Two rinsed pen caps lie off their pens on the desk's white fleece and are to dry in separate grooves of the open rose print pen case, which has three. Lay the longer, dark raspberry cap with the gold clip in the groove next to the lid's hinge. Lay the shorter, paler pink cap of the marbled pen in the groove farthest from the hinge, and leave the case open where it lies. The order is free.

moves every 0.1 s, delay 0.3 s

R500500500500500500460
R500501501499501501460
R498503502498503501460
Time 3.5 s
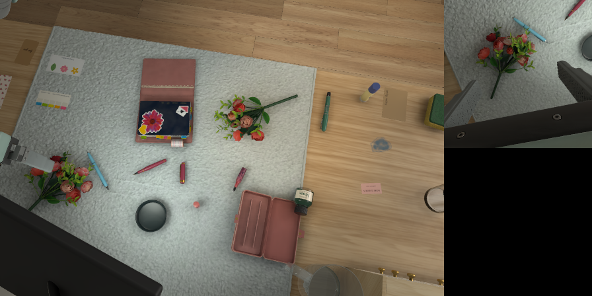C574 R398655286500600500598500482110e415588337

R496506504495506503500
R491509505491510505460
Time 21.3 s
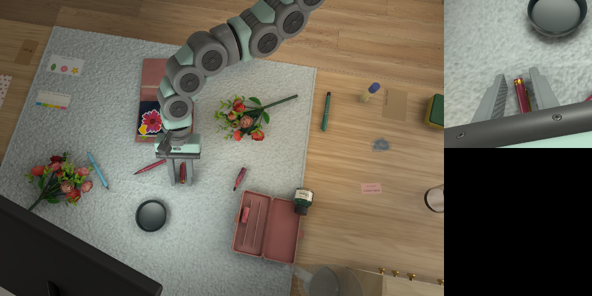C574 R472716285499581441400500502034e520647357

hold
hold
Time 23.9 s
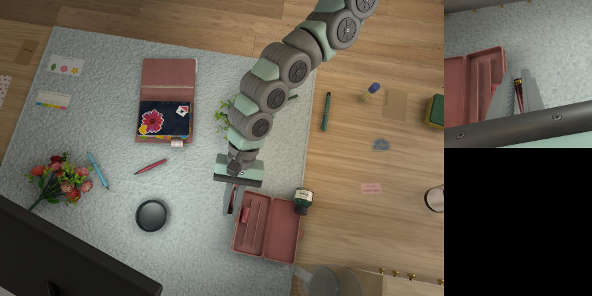C574 R510700260483569430402492516013e561635351

R521509488
R512506493499500500500
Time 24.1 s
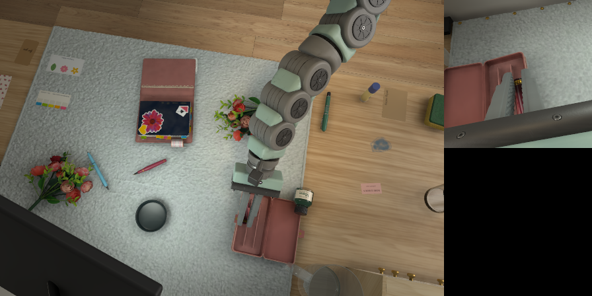C574 R518700255479566428402491520013e567633349

R506503497
hold
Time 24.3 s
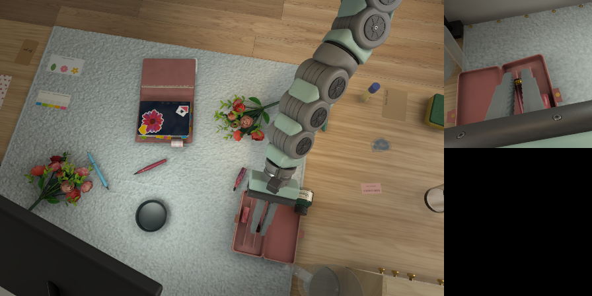C574 R524702251477564426403490521013e569632348

hold
hold
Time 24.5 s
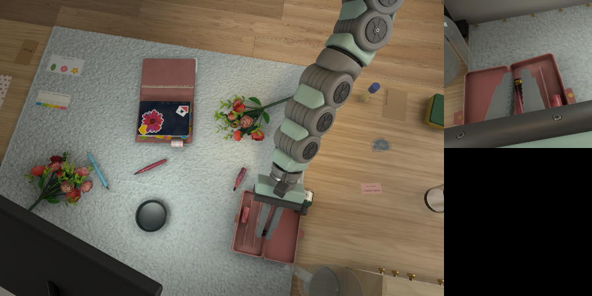C574 R527703250478564426403490521013e570632347

hold
hold
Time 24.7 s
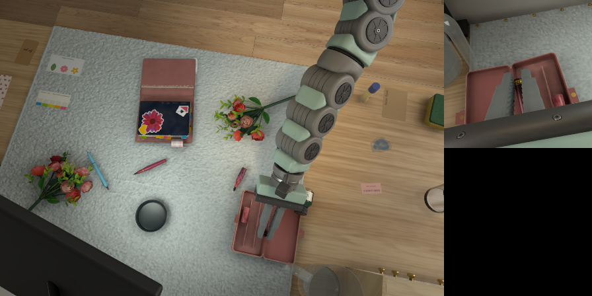C574 R526703250477563426403490521013e569632347

R500502500
R500505500
R500508501
R500510501
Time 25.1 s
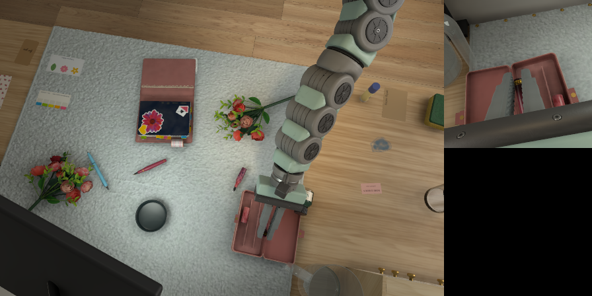C574 R526703250478563426403490521013e569632347

R500512501
R499512501
